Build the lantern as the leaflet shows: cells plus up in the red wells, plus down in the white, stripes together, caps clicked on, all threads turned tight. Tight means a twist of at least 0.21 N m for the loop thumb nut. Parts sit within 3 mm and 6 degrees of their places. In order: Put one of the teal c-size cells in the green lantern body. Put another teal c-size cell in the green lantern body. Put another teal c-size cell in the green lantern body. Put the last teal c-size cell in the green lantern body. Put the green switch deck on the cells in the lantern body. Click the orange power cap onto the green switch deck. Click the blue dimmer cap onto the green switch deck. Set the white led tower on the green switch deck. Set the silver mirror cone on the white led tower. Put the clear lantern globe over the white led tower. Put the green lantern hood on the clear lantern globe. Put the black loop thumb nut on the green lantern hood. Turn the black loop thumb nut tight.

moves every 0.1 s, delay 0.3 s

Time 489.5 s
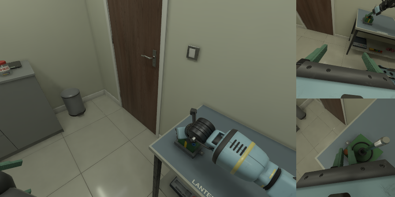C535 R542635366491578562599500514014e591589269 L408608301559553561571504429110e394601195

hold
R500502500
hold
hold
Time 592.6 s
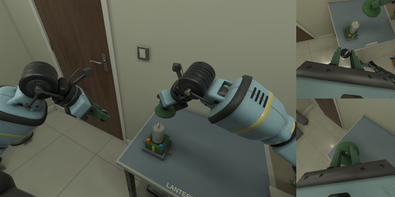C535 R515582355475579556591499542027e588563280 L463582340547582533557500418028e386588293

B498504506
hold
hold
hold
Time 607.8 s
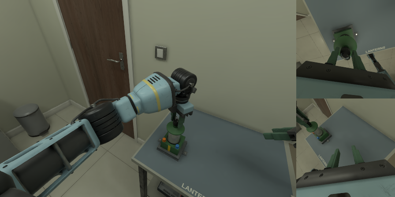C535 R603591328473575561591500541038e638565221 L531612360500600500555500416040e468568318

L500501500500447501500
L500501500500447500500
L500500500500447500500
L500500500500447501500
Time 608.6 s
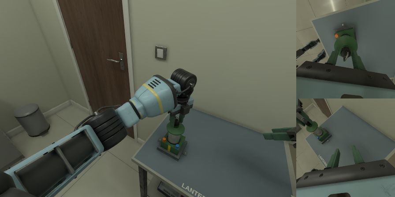C535 R603592328473575560591500541038e638565221 L531612360500600500581500559040e471572315

L500500500500447500500
L500500500500450500500
L500500500500469500500
L500500500500493500479
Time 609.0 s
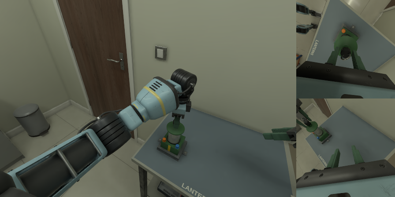C535 R603592328473575560591500541038e638565222 L531613360499600500513500599040e473575313

L500499500500521500500e493492506
L500500500500543500500e489486511
L500500500500552500500
L500500500500553499500
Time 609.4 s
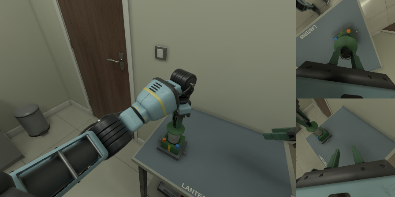C535 R603592328473575560591500541038e638565222 L531612360500600500481500598029e474576313

L500500499500553499500
L500500499500553499500
L501500500500554499500
L501500500500554499500
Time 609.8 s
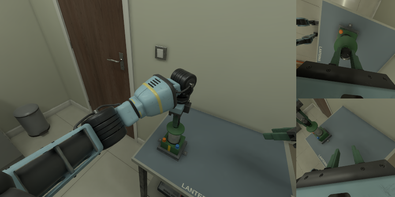C535 R603592328473575560591500541038e638565221 L531612360500600500555501583029e470571316

L500500499500553499500
L500500499500553499500
L501500500500553499500
L501500500499554499500
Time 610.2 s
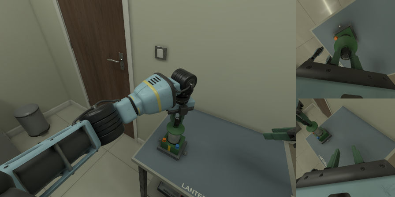C535 R603592328473575560591500541038e638565221 L531613360499600500599501517029e469568317

L500500499499554499500
L500500499499553498500e497500501
L500500499499553498500
L501500499499553499500
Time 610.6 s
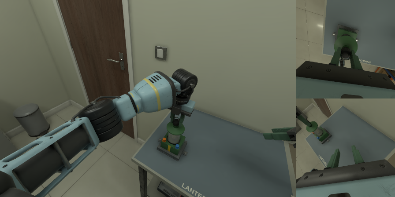C535 R603592328473575560591500541038e638565221 L531613360498600500580501440029e468566318

L500500499499554499500
L500500499499554499500
L500500499499553499500
L500500499499553499500
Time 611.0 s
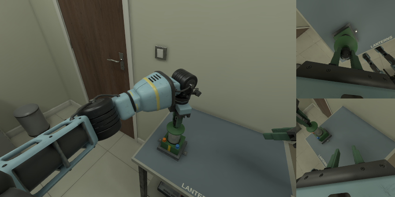C535 R603592328473575560591500541038e638565221 L531613360499600501512501401029e468565319

L500500499499553500500
L500500499499554500500
L500500499499554500500
L500500499499553500500
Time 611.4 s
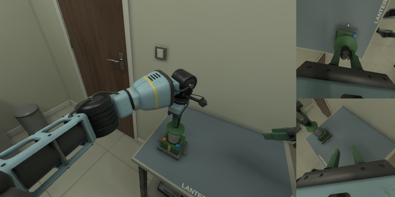C535 R603592328473575560591500541038e638565222 L531613360500600501436500423029e466563319

L500500499499553500500
L500500499499554500500e502500500
L500500500499554500500
L501500499499549500500
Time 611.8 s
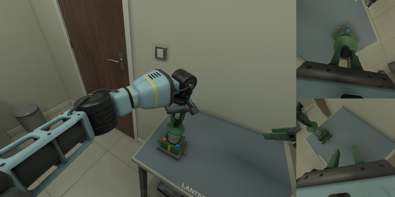C535 R603592328473575560591500541038e638565222 L531613360500600501400500493029e466561320

L501500499499531500500
hold
hold
hold
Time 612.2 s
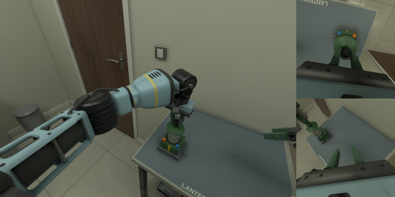C535 R603592328473575561591500541038e639565222 L531613360499600500422499563029e466560320

L500500499500500500511
L500500499500496500500
L500500500499476500500
L500499501499457500500
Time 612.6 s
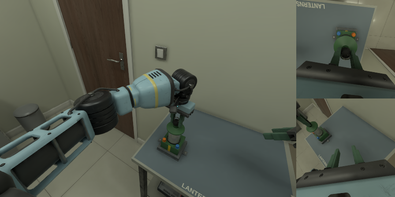C535 R603592328473575560591500541038e639565221 L531613360499600500425499566029e466560320

L500500501500448500500
L500500500500447500500
L500500500500447501500
L500500500500447501500
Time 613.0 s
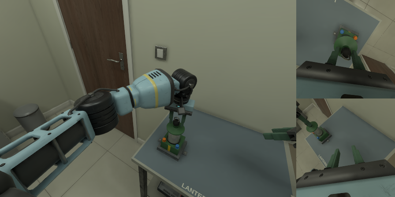C535 R603592328473575560591500541038e638565221 L531613360500600499404500528040e466560320

L500500500500447500500e501507499
L499500500500446500500
L500501500500446501500
L500500500500447501500
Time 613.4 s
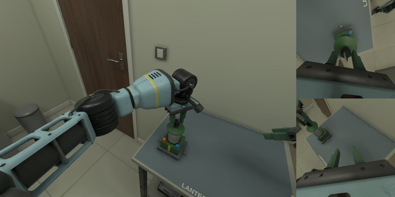C535 R603592328473575561591500541038e638565222 L531613360499600500413499450040e467561320

L500500500500447500500
L500500500500447500500
L500500500500447501500
L500500500500447501500
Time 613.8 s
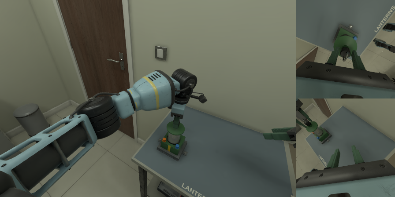C535 R603592328473575560591500541038e638565222 L531613360500600500477499403040e467564319

L500500500500447501500
L500500500500447500500e502507498
L500500500500446500500
L500501500500447501500
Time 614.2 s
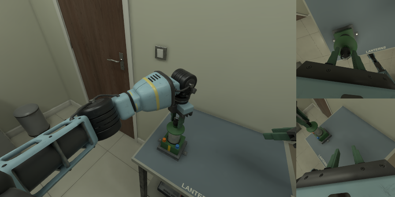C535 R603592328473575560591500541038e638565222 L531613360499600499555500416040e467565319

L500500500500447501500
L500501500500447501500
L500500500500447501500
L500500500500447501500
